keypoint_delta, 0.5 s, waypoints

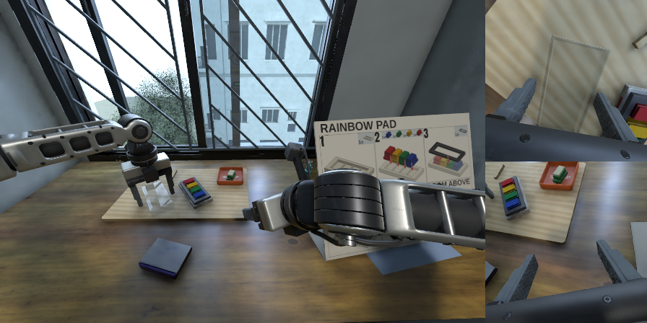R 51 277 279, -29 69 66, 91 0 40, 80. L -258 349 399, 0 100 0, 80 0 59, 78. Base. Camera 378, 0 50 87, 100 0 0

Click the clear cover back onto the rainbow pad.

R500500500 L500493500477500483523500517
